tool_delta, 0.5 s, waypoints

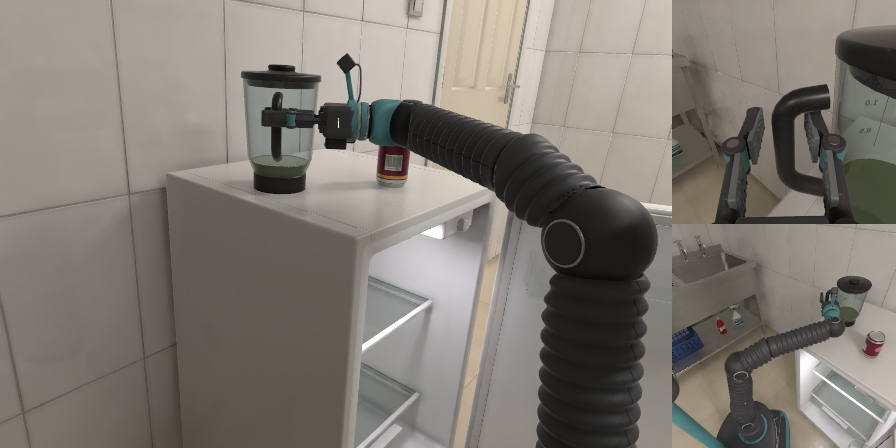R -102 95 798, -100 0 -4, -4 0 100, 37. Camera 1095, 2 33 94, 100 -6 0

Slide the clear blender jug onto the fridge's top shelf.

R501500506500500500463
